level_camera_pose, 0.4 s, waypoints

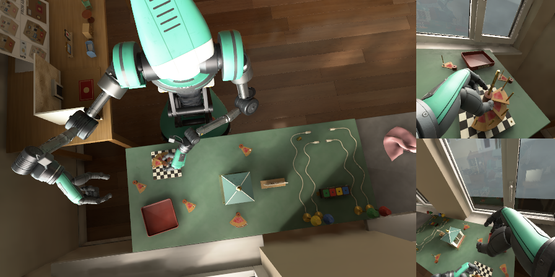R -328 765 -17, 73 67 13, 19 -1 -98, 28, tips 15 17 124, 15 76 126, 6 43 74, -10 40 66, -21 39 59. L -224 1186 89, -74 67 -7, -7 2 100, 17, tips 15 -24 124, 15 -70 126, 6 -43 72, -10 -41 64, -22 -39 56. Base. Camera 2022, 0 98 18, 100 0 0
R418691246573567513519499402028t500500500i500500500m500500500r500500500l500500500 L444797272426567493493502600017t500500500i500500500m500500500r500500500l500500500 B500500500

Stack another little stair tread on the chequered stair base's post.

R418691246573567513519499402027 L448793272426567491489502599031t500511501i500489500m500500502r500501502l500500503
